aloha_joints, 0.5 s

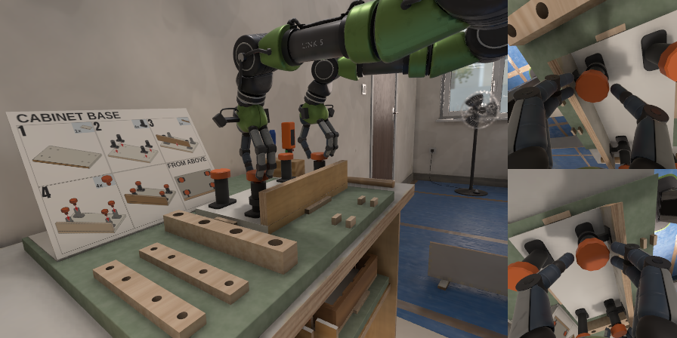R joints -9 29 64 -12 -64 -157, 670 -140 961, -15 2 -99, -97 19 15, 53, tips 0 -36 145, 12 34 146, -12 34 146. L joints -6 28 65 11 -64 158, 669 150 960, -13 7 -99, 89 -43 -15, 53, tips 0 36 145, 12 -35 146, -12 -35 147. Torso joints 782. Base. Camera 287 613 1077, 63 -75 -18, -77 -64 -6
[-0.099, 0.491, 1.138, 0.200, -1.108, 2.750, 0.42, 0.000, 0.036, 0.145, 0.012, -0.035, 0.146, -0.012, -0.035, 0.147, -0.160, 0.501, 1.124, -0.210, -1.111, -2.743, 0.42, 0.000, -0.036, 0.145, 0.012, 0.034, 0.146, -0.012, 0.034, 0.146, 0.782, 0.000, 0.000, 0.000]

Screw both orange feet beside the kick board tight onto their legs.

[-0.110, 0.481, 1.155, 0.108, -1.082, 2.933, 0.43, 0.000, 0.036, 0.145, 0.012, -0.035, 0.146, -0.012, -0.035, 0.147, -0.147, 0.490, 1.141, -0.108, -1.080, -2.931, 0.42, 0.000, -0.035, 0.145, 0.012, 0.035, 0.146, -0.012, 0.034, 0.146, 0.782, 0.000, 0.000, 0.000]
